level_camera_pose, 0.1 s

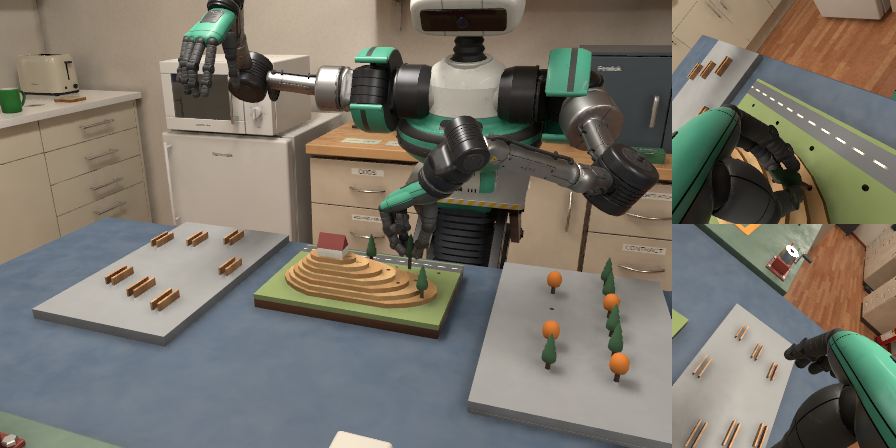R -216 129 1084, -1 100 0, -36 0 -93, 96, tips 15 -12 123, 21 106 124, 4 106 125, -13 107 122, -28 104 102. L 117 375 885, 0 100 1, 70 1 -72, 9, tips 15 -34 124, 23 -59 125, 6 -57 124, -10 -42 56, -22 -42 51. Base. Camera 453, -1 35 94, 100 2 0
R446532521499600500464500407096t500500500i500500500m500500500r500500500l500500500 L529594471500600501570501428009t500500500i500500500m500500500r500500500l500500500 B500500500

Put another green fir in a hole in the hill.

L529595471501600504570502428000t501489496i498508497m500505498l501501501
